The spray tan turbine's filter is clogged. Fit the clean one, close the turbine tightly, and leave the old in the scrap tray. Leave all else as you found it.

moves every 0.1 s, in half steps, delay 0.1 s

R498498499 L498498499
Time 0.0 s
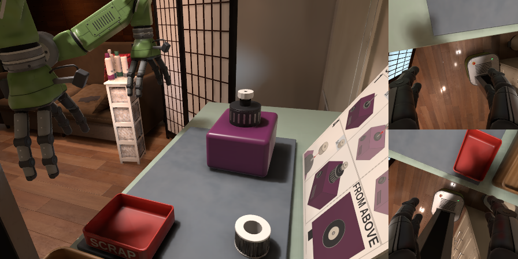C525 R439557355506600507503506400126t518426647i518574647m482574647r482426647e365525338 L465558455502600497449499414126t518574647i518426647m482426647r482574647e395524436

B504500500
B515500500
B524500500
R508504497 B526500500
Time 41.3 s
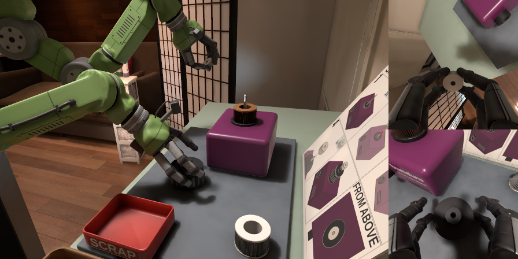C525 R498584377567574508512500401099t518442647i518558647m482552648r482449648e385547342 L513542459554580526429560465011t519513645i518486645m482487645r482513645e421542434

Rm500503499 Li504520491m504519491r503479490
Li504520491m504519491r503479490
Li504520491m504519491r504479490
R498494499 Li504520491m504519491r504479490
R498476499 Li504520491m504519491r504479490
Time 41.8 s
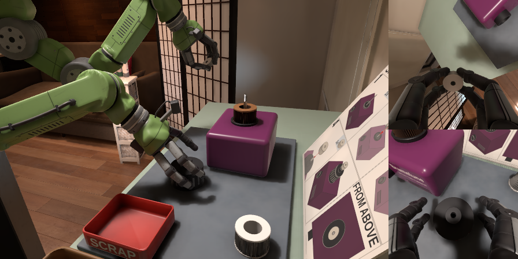C525 R498583377567574508512500401099t518442647i518558647m482558647r482443647e385547342 L513542459554580526429560465011t519513645i518486645m482487645r482513645e421542434

R500454500 Li504520491m504519491r504479490
R506434505 Li504520491m504519491r504479490
R517424512 Li504520491m504519491r504479490
R535424525500498500500 Li504520491m504519491r504479490
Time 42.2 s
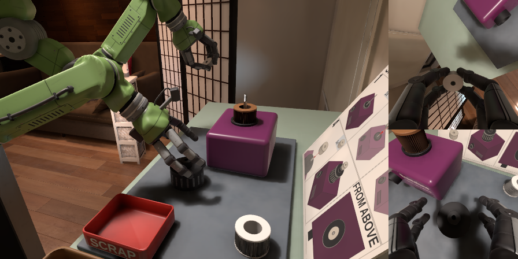C525 R499575378567574508512500401099t518442647i518558647m482558647r482443647e387545343 L513542459554580526429560465011t519513645i518486645m482487645r482513645e421542434

R552430536500496500500 Li504520491m504519491r504479490
R565444545500496500500 Li504520491m504519491r504479490
R575456552500496500500 Li504520491m504519491r504479490
R578464555500494500500 Li504520491m504519491r504479490
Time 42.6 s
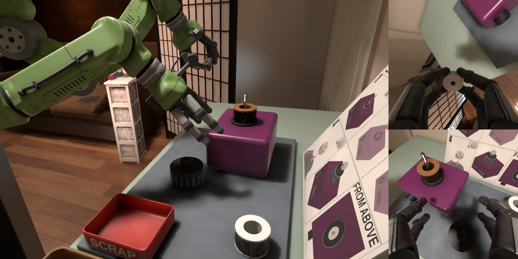C525 R510560385567574509514500401099t518442647i518558647m482558647r482443647e401537350 L513542459554580526429560465011t519513645i518486645m482487645r482513645e421542434

R576466554501494498500 Li504520491m504519491r504479490
R571468552 Li504520491m504519491r504479490
R563472546501496498500 Li504520491m504519491r504479490
R544492533 Li504520491m504519491r504479490
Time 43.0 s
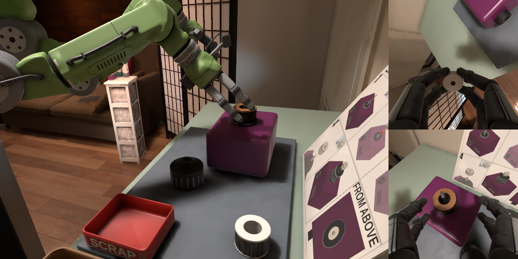C525 R528553398566574511517500401099t518442647i518558647m482558647r482443647e418525359 L513542459554580526429560465011t519513645i518486645m482487645r482513645e421542434

R528512521503498499500 Li504520491m504519491r504479490
R513526510 Li504519491m504519491r504479490
R502530501 Li504519491m504519491r504479490
R496520498 Li504520491m504519491r504479490
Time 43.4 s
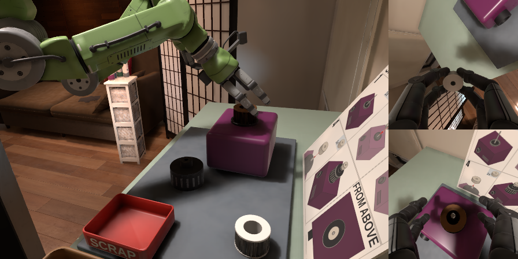C525 R536554403566574512518500402099t518442647i518558647m482558647r482443647e425518362 L513542459554580526429560465011t519513645i518486645m482487645r482513645e421542434

Li504520491m504519491r504479490
Li504519491m504519491r504479490
Li504519491m504519491r504479490
Rt500504500i500498500m500497500r500502500 Li504519491m504519491r504479490
Rt500510500i500492500m500492500r500508500 Li504519491m504519491r504479489
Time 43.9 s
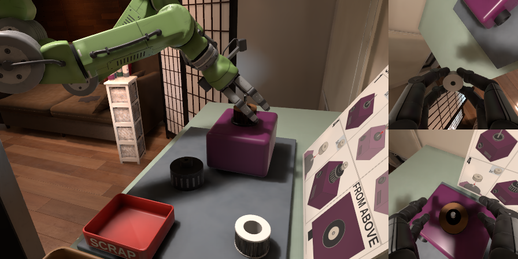C525 R536557403566574513519500402099t518442647i518558647m482558647r482443647e424519362 L513542459554580526429560465011t519513645i518486645m482487645r482513645e421542434

Rt500512500i500489500m500488500r500512500 Li504519491m504519491r504479489
Ri500489500m500488500r500512500 Li504519491m504519491r504479490
Rt500505500i500488500m500488500r500512500 Li504519491m504519491r504479490
Rt500503500i500488500m500488500r500512500 Li504519491m504519491r504479490
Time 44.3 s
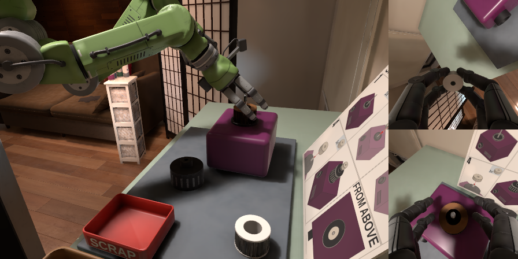C525 R536557403567574513519500402075t518455647i518546647m482545647r482455647e424519362 L513542459554580526429560465011t519513645i518486645m482487645r482513645e421542434

Rt500504500i500488500m500488500r500512500 Li504519492m504519491r504479490
Rt500506500i500490500m500494500r500505500 Li504519492m504519491r504479490
Rt500510500i500495500m500495500r500505500 Li504519492m504519491r504479490
Rt500501500i500499500m500498500r500502500 Li504520491m504519491r504479490
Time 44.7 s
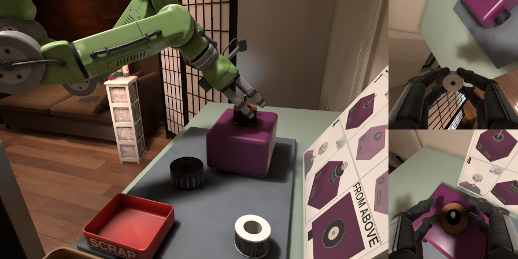C525 R536557403567574513519500402056t518461647i518532647m482535647r482465647e424519362 L513542459554580526429560465011t519513645i518486645m482487645r482513645e421542434

Rt500501500i500494499m500492499r500508499 Li504520491m504519491r504479490
Rt500505499i500487497m500485497r500515497 Li504520491m504519491r504479490
Rt500512497i500481494m500478494r500522494 Li504520491m504519491r504479490
Rt500510498i500486496 Li504520491m504519491r504479490
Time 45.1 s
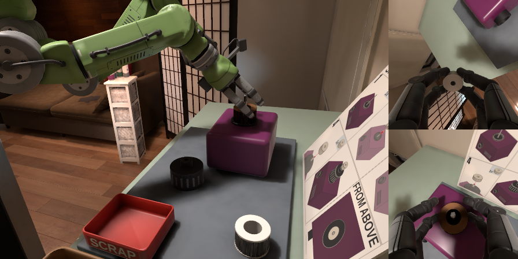C525 R536557403567574513519500402041t518467646i518523645m482534647r482466647e424519362 L513542459554580526429560465011t519513645i518486645m482487645r482513645e421542434

Rt500505499i500493498m500479495 Li504520491m504519491r504479490
Rt500501500i500499500m500480495r500520495 Li504520491m504519491r504479490
R496494498t500496502i500517505m500496500r500504500 Li504520491m504519491r504479490
R496476498m500495500r500505500 Li504520491m504519491r504479490
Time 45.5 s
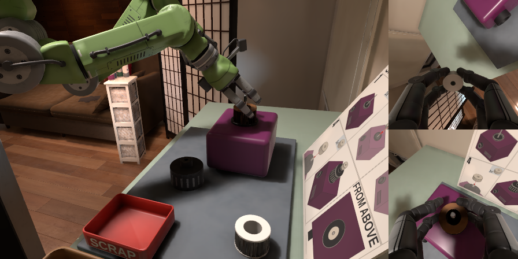C525 R536557403566574513519500402024t518474645i518514642m482534646r482466646e424519362 L513542459554580526429560465011t519513645i518486645m482487645r482513645e421542434

R496454498i500513503m500494500r500506500 Li504520491m504519491r504479490
R496432498m500492500r500508500 Li504520491m504519491r504479490
R496420498r500509499 Li504520491m504519491r504479490
R495424496m500491499 Li504520491m504519491r504479490
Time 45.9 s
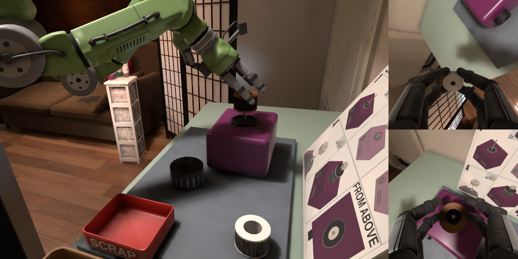C525 R536546403567573513519500402044t518470646i518530647m482534647r482465647e425517362 L513542459554580526429560465011t519513645i518486645m482487645r482513645e421542434

R491438491m500490498r500510498 Li504520491m504519491r504479490
R479468479501508503500m500489498r500511498 Li504520491m504519491r504479490
R465496465500518504500m500488498r500512498 Li504520491m504519491r504479490
R452518452499526506500 Li504520491m504519491r504479490
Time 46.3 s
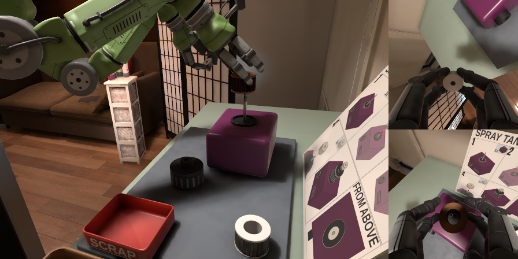C525 R533536400566574511515501401044t518470646i518530647m482534647r482466647e425513362 L513542459554580526429560465011t519513645i518486645m482487645r482513645e421542434

R439530440499530508500m500487497r500513497 Li504520491m504519491r504479490
R434538433499534508500m500486497r500514497 Li504520491m504519491r504479490
R432542432499536506500m500485497r500515497 Li504520491m504519491r504479490
R432542432500536504500 Li504520491m504519491r504479490
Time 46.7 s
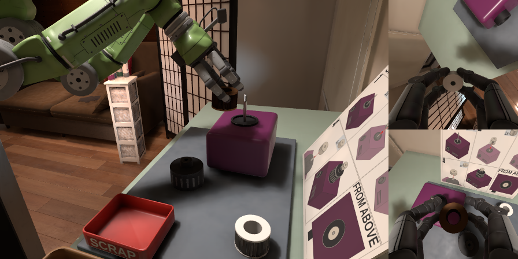C525 R520543387563577496492501400044t518470646i518530647m482534647r482466647e416522359 L513542459554580526429560465011t519513645i518486645m482487645r482513645e421542434

R433542430500536504500m500484496r500516497 Li504520491m504519491r504479490
R433542430498536504500m500483496r500517496 Li504520491m504519491r504479490
R431544429497536503500 Li504520491m504519491r504479490
R431542429497536503500m500482496r500518496 Li504520491m504519491r504479490
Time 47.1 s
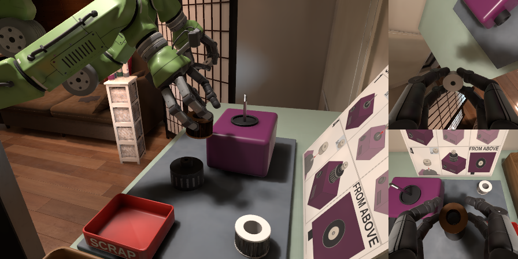C525 R505552372559579480466501406044t518470646i518530647m482534647r482466647e405530353 L513542459554580526428560465011t519513645i518486645m482487645r482513645e421542434

R431542429497538501500m500481495r500519495 Li504520491m504519491r504479490
R433542430496538500500 Li504520491m504519491r504479490
R433544430496536500500m500480495r500520495 Li504520491m504519491r504479490
R431542429495536498500m500479495r500521495 Li504520491m504519491r504479490
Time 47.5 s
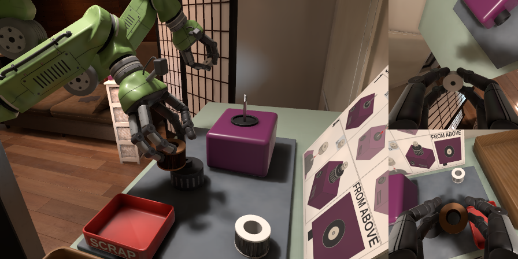C525 R490561356551578464442500418044t518470646i518530647m482534647r482466647e394537348 L513542459554580526429560465011t519513645i518486645m482487645r482513645e421542434

R433542430494536495500 Li504520491m504519491r504479490
R437540434494532495500m500478494r500522494 Li504520491m504519491r504479490
R445534442495528496500 Li504520491m504519491r504479490
R458526457497522497500m500477494r500523494 Li504520491m504519491r504479490
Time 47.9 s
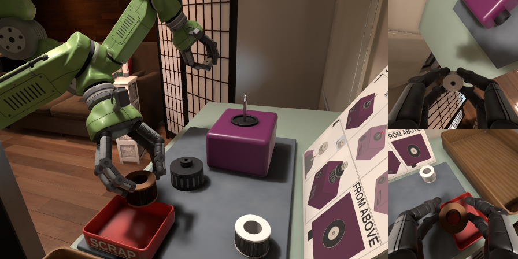C525 R476570342543575450424500434044t518470646i518530647m482534647r482466647e383542342 L513542459554580526429560465011t519513645i518486645m482487645r482513645e421542434

R471518472496516498500m500476494r500524494 Li504520491m504519491r504479490
R485508484 Li505520491m504519491r504479490
Rm500475493r500525493 Li505520491m504519491r504479490
Rr500526493 Li505520491m505519491r504479490
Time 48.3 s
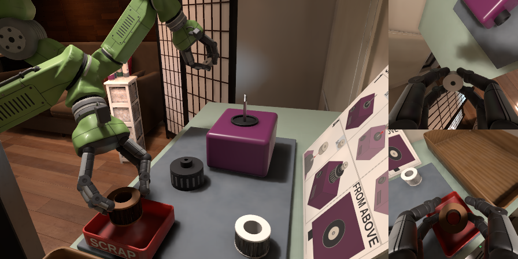C525 R471573336539574445419500442044t518470646i518530647m482534647r482466647e378544340 L513542459554580526429560465011t519513645i518486645m482487645r482513645e421542434

Rm500474493 Li505520491m505519491r504479490
R498502499m500473493r500527493 Li505520491m505519491r505479490
R500514500m500473492 Li505520491m505519491r505479490
R502526501m500472492r500528492 Li505520491m505519491r505479490
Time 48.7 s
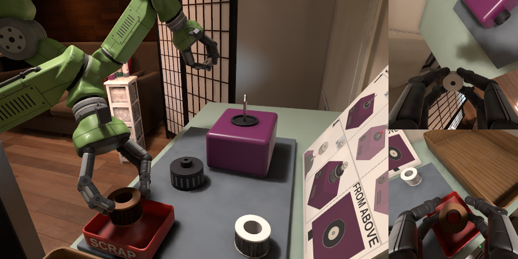C525 R472573336539574445419500442044t518470646i518530647m482533647r482466647e378544340 L513542459554580526429560465011t519513645i518486645m482487645r482513645e421542434

R502532501r500529492 Li505520491m505519491r505479490
R500534500m500471492 Li505520491m505519491r505479490
R499528502m500470491r500530491 Li505520491m505519491r505479490
R497520501 Li505520491m505519491r505479490
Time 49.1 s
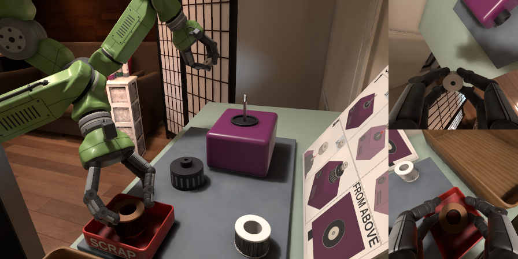C525 R472581337539574445419500442044t518470646i518530647m482533647r482467647e378545340 L513542459554580526429560465011t519513645i518486645m482487645r482513645e421542434

R496512498m500469491r500531491 Li505520491m505519491r505479490
Li505520491m505519491r505479490
Rm500468490r500532490 Li505520491m505519491r505479490
Li505520491m505519491r505479490
Rt500496500i500504500m500471491r500529491 Li505520491m505519491r505479490
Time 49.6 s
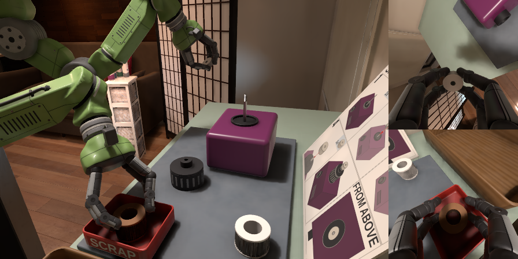C525 R472583337539573445419500442044t518470646i518530647m482533647r482467647e378546340 L513542459554580526429560465011t519513645i518486645m482487645r482513645e421542434

Rt500490500i500509500m500477493r500523493 Li505519491m505519491r505479490
Rt500486500i500514500m500483495r500517495 Li505519491m505519491r505479490
Rt500486500i500514500m500488497r500511497 Li505520491m505519491r505479490
Rm500491498r500509498 Li505520491m505519491r505479490
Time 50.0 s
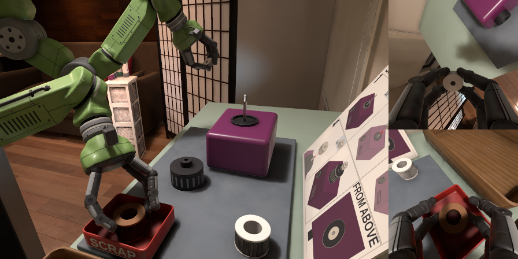C525 R472583337539574445419500442067t518458647i518541647m482534646r482466646e378546340 L513542459554580526429560465011t519513645i518486645m482487645r482513645e421542434

Rt500496500i500505500m500494499r500507499 Li505520491m505519491r505479490
Rm500496499r500504499 Li505519491m505519491r505479490
Rm500499499r500502499 Li505519491m505519491r505479490
Rm500501500r500499500 Li505520491m505519491r505479490
Rm500503500r500497500 Li505520491m505519491r505479490
Rm500505500r500495501 Li505520491m505519491r505479490
Rm500508501r500492501 Li505519491m505519491r505479490
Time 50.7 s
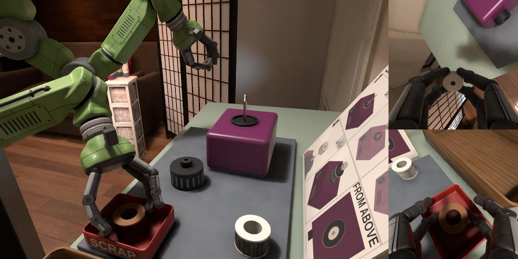C525 R472583337539574445419500442080t518452647i518548647m482537646r482463646e378546340 L513542459554580526429560465011t519513645i518486645m482487645r482513645e421542434

Rm500510501r500491501 Li505519491m505519491r505479490
Rr500493500 Li505520491m505519491r505479490
Rr500495500 Li505520491m505519491r505479490
Li505520491m505519491r505479490
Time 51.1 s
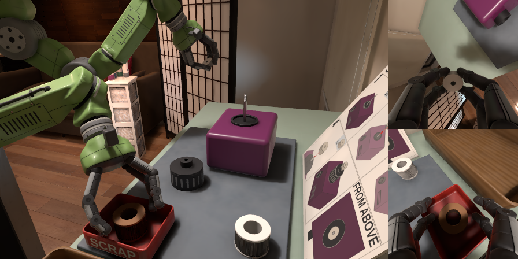C525 R472583337539574445419500442080t518452647i518548647m482546647r482454647e378546340 L513542459554580526429560465011t519513645i518486645m482487645r482513645e421542434

R498496499 Li505519491m505519491r505479490
R498480499 Li505519491m505519491r505479490
R503464499m500501500 Li505520491m505519491r505479490
R515462496502494501500 Li505520491m505519491r505479490
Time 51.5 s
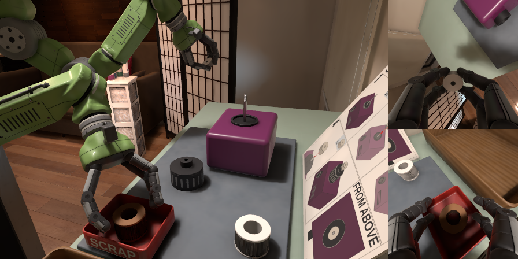C525 R473580337539574445419500442080t518452647i518548647m482547647r482452647e378545340 L513542459554580526429560465011t519513645i518486645m482487645r482513645e421542434

R532468492502486501500 Li505520491m505519491r505479490
R552480491503478503500 Li505519491m505519491r505479490
R565494488503472503500 Li505519491m505519491r505479490
R572498486503468503500 Li505520491m505519491r505479490
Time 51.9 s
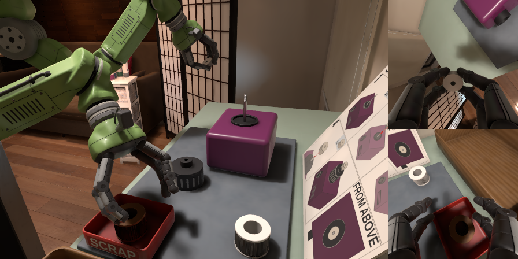C525 R482575335544575451427499432080t518452647i518548647m482548647r482452647e382544340 L513542459554580526429560465011t519513645i518486645m482487645r482513645e421542434

R574498487504466502500 Li505520491m505519491r505479490
R574498487503466499500 Li505519491m505519491r505479490
R574498487503466499500 Li505519491m505519491r505479490
R574498487503464499500 Li505520491m505519491r505479490
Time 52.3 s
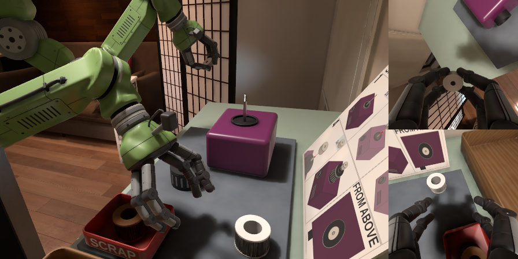C525 R499575333553577465445499416080t518452647i518548647m482548647r482452647e391543340 L513542459554580526429560465011t519513645i518486645m482487645r482513645e421542434

R574498487501464498500 Li505520491m505519491r505479490
R571498488502468496500 Li505519491m505519491r505479490
R564498489502472496500 Li505519491m505519491r505479490
R548500491499476497500 Li505519491m505519491r505479490
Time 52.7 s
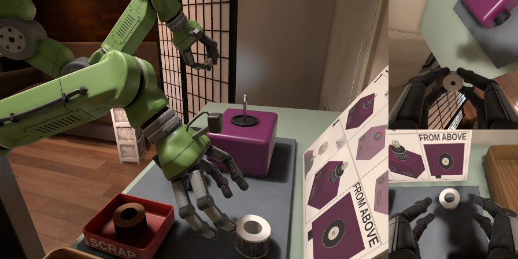C525 R516575331560577479467500405080t518452647i518548647m482548647r482452647e401540337 L513542459554580526429560465011t519513645i518486645m482487645r482513645e421542434

R529498493499484497500 Li505520491m505519491r505479490
R512498497501492498500 Li505520491m505519491r505479490
Li505519491m505519491r505479490
Li505519491m505519491r505479490
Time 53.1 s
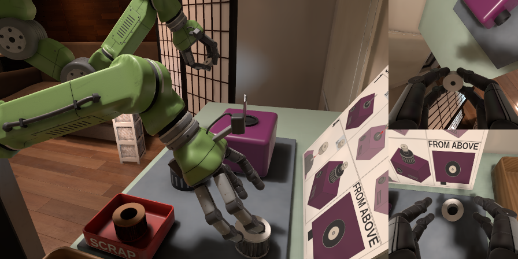C525 R522575330563576485477500403080t518452647i518548647m482548647r482452647e406538336 L513542459554580526429560465011t519513645i518486645m482487645r482513645e421542434

R498500499501500498500 Li505519491m505519491r505479490
Li505520491m505519491r505479490
Li505520491m505519491r505479490
R498500499 Li505519491m505519491r505479490
R505510498 Li505519491m505519491r505479490
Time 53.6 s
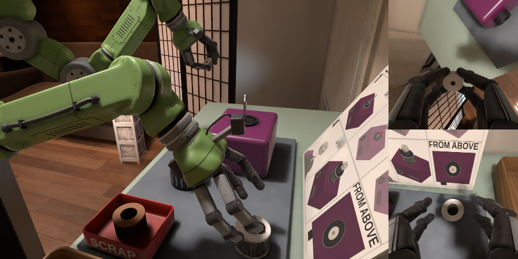C525 R522575330563576485477500403080t518452647i518548647m482548647r482452647e406538336 L513542459554580526429560465011t519513645i518486645m482487645r482513645e421542434

R512520497 Li505519491m505519491r505479490
R517530497 Li505519491m505519491r505479490
R517532497 Li505519491m505519491r505479490
R510526498 Li505519491m505519491r505479490
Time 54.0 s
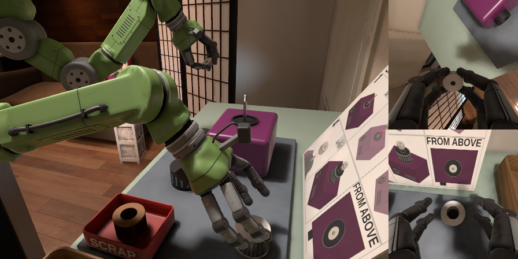C525 R525579329563576485477500403080t518452647i518548647m482548647r482452647e408538336 L513542459554580526429560465011t519513645i518486645m482487645r482513645e421542434

R503516499 Li505519491m505519491r505479490
R500506500 Li505519491m505519491r505479490
R498502499 Li505519491m505519491r505479490
Li505519491m505519491r505479490
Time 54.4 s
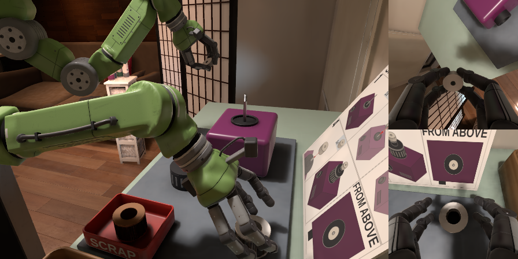C525 R527584329563576485477500403080t518452647i518548647m482548647r482452647e410538336 L513542459554580526429560465011t519513645i518486645m482487645r482513645e421542434

Li505519491m505519491r505479490
Rt500503500i500497500m500498500r500502500 Li505519491m505519491r505479490
Rt500508500i500492500m500492500r500507500 Li505519491m505519491r505479490
Rt500512500i500488500m500489500r500511500 Li505519491m505519491r505479490
Rt500511500i500488500m500488500r500511500 Li506519491m505519491r505479490
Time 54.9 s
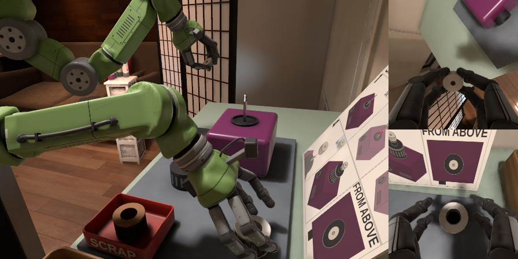C525 R527584329563576485477500403073t518455647i518545647m482545647r482454647e410538336 L513542459554580526429560465011t519513645i518486645m482487645r482513645e421542434

Rt500510500i500489500m500489500r500512500 Li506519491m505519491r505479490
Rt500503499i500495499m500495499r500505499 Li506519491m505519491r505479490
Rt500506499i500490498m500490498r500510498 Li506519491m505519490r505479489
Rt500510498i500485496m500482496r500518496 Li506519491m506519490r505479489
